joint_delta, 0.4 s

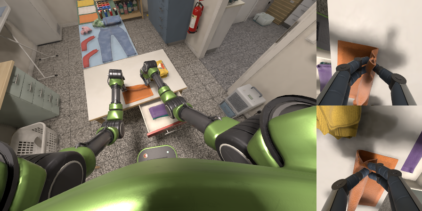R joints -17 37 59 14 -61 162, 702 4 889, -7 2 -100, -83 -56 4, 0, tips 0 -9 144, 12 4 146, -12 4 145. L joints -4 25 81 -12 -70 -157, 669 199 888, -5 -4 -100, 95 31 -6, 0, tips 0 10 145, 12 -7 147, -12 -7 147. Torso joints 648. Base. Head -9 63. Camera 98 -9 1634, 45 -7 -89, -15 -99 0

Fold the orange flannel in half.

R499505473494472519500t500524485i500479489m500484491 L502498486522471488500t500471483i500523487m500523487 B500500500
